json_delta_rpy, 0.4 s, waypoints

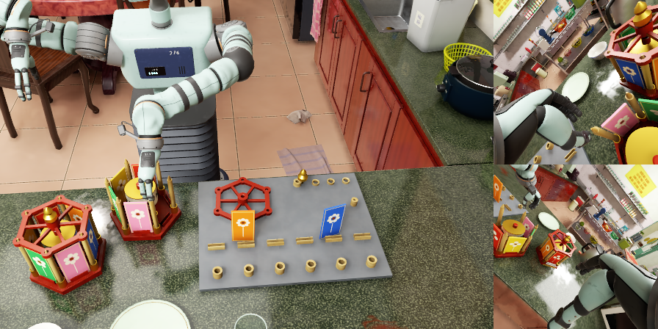R 386 -341 354, 0 0 -100, 100 0 0, 81, tips 13 -10 103, 18 89 104, 3 90 105. L 650 -26 193, -5 -1 -100, -100 4 5, 26, tips 13 -20 104, 18 -59 105, 4 -59 105. Base. Camera 1476 159 1036, -73 6 -68, 8 100 0

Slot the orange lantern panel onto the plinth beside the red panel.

{"right": {"position": {"x": 0.1, "y": 0.6, "z": 0.3}, "rotation": {"roll": -0.1, "pitch": 0.0, "yaw": 0.0}}, "left": {"position": {"x": 27.1, "y": 160.3, "z": -14.1}, "rotation": {"roll": 0.3, "pitch": -2.1, "yaw": -1.0}, "thumb": {"thumb_x": 0.1, "thumb_y": 0.2, "thumb_z": 0.0}, "index": {"index_x": 0.0, "index_y": 0.2, "index_z": -0.3}, "middle": {"middle_x": -0.2, "middle_y": -0.4, "middle_z": -0.3}}, "base": {"forward": -0.1, "left": 0.0, "turn_left": 0.0}}
